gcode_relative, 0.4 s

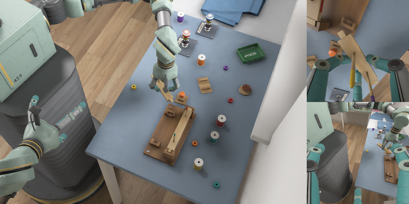R 355 -88 346, -32 84 -45, 91 14 -39, 142, tips 0 -82 147, 71 41 147, -71 41 147. L 464 308 108, -3 2 -100, -43 -90 -1, 34, tips 0 27 147, 21 -12 145, -21 -12 145. Camera 844 -335 1184, -29 44 -85, 83 56 0

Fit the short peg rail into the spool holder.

T1 G91 G1 X0.0 Y-0.3 Z0.0
T2 G91 G1 X26.0 Y-35.9 Z2.3 A-0.4 B0.6 C-16.7 S19.1
